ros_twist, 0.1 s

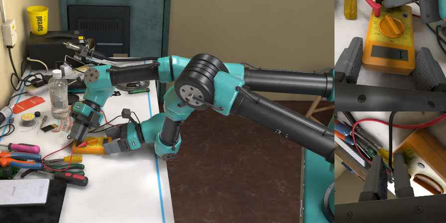R 882 26 799, 18 69 -70, -45 -58 -68, 13. L 782 -7 780, 90 28 -32, 30 -95 0, 69. Camera 305 1140 1636, 21 -84 -51, -96 -27 5

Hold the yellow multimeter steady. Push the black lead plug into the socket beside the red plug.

right_twist: {linear: {x: -0.006, y: -0.004, z: 0.012}, angular: {x: -0.37, y: -0.23, z: -0.34}}
right_gripper: {position: 0.013}
left_twist: {linear: {x: 0.003, y: 0.002, z: -0.001}, angular: {x: 0.00, y: 0.00, z: 0.00}}
left_gripper: {position: 0.056}
